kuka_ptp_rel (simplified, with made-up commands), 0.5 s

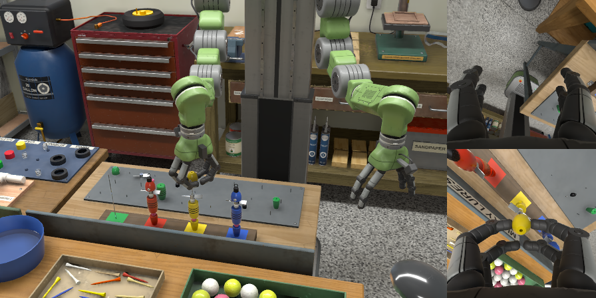R joints -9 32 26 53 121 147 -8, 625 -109 185, 0 0 -100, -75 67 0, 22, tips 19 -19 131, 18 20 130, -18 10 126, -18 -10 126. L joints 20 5 63 40 127 138 -130, 538 366 162, 0 0 -100, 53 -85 -1, 126, tips 18 74 147, 18 -74 147, -18 -74 147, -18 74 147. Torso joints 825. Base. Camera 1589 222 871, -84 -22 -50, -24 97 -2

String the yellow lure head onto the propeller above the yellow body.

R: PTP_REL {A1 -0.05, A2 0.31, A3 -0.46, A4 -0.11, A5 0.42, A6 -0.48, A7 0.24}
R: GRIP(8.0)
R: SET_thumb({thumb_x 1.0, thumb_y -0.2, thumb_z 0.2})
R: SET_index({index_x -0.5, index_y 1.5, index_z 0.7})
R: SET_middle({middle_x 0.0, middle_y 0.6, middle_z 1.0})
R: SET_ring({ring_x 0.0, ring_y -1.1, ring_z 0.9})
L: PTP_REL {A1 0.00, A2 0.13, A3 -0.12, A4 -0.07, A5 0.04, A6 -0.05, A7 0.04}
